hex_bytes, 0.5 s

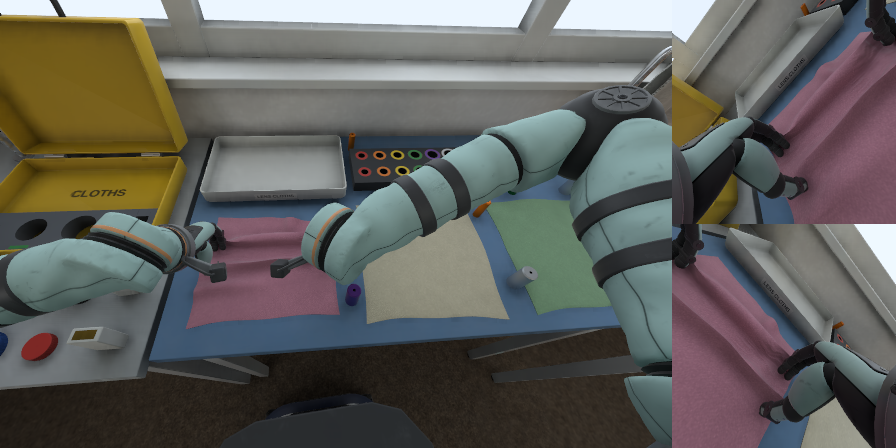R -1 428 225, 1 100 -7, -8 7 99, 42, tips 13 11 105, 18 65 105, 4 65 105. L -201 428 209, 1 100 -7, 8 -7 -99, 41, tips 12 -12 104, 18 -67 105, 3 -65 105. Base. Head -8 38. Camera 443, 4 83 56, 100 -4 0

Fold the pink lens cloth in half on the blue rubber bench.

7FA8847EF80080080067D8008008007FF8177FC8008158048077877F68008008007638008008008008008008017F3801800800800800800
